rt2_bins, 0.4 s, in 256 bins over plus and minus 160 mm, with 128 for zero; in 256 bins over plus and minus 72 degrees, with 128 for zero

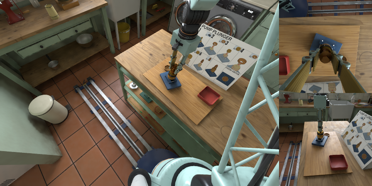R 624 224 974, 0 0 -100, 58 81 0, 40. Camera 41 235 1578, 46 19 -87, 38 -93 0

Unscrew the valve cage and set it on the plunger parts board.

0 128 128 128 128 128 191 214
